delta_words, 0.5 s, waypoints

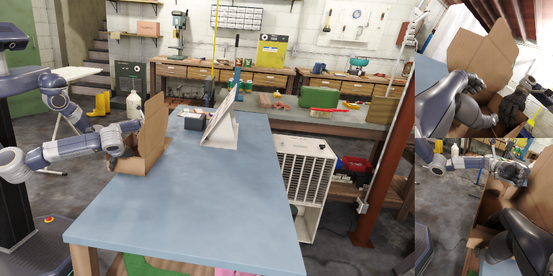R -335 551 968, -30 94 16, 31 -7 95, 28, tips 15 24 125, 21 67 125, 4 67 125, -12 68 121, -28 70 109. L -263 481 1166, -26 14 -95, -87 39 30, 59, tips 19 -12 125, 21 -86 125, 4 -86 125, -12 -88 121, -23 -92 108. Base. Camera 575, 3 38 92, 100 -7 0

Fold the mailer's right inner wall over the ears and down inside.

R left 2 down 8 tipleft 4 close 19t502519495i500492498m500496499r500494500l501495500 L right 1 down 8 near 2 tipleft 1 open 4t496503499i500501500m500501500r500502500l496503501 B500500500
